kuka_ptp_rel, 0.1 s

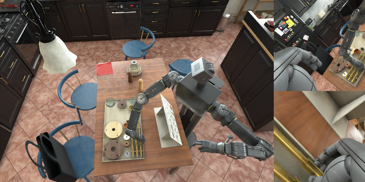R joints 62 21 -99 48 -63 69 50, 503 -128 29, 15 6 -99, -79 61 -8, 14, tips 13 25 104, 18 52 105, 3 52 105, -11 52 102, -23 49 92. L joints 92 86 -55 119 128 -72 -19, 384 260 540, 13 -22 -97, -48 84 -26, 67, tips 13 1 105, 20 -79 105, 6 -79 105, -9 -34 55, -18 -33 50. Torso joints 809. Base. Camera 856 230 1516, -38 -44 -81, -75 66 0

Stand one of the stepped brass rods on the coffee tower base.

R: PTP_REL {A1 -0.01, A2 -0.02, A3 0.01, A4 -0.05, A5 0.01, A6 0.02, A7 -0.02}
R: GRIP(0.0)
L: GRIP(66.8)
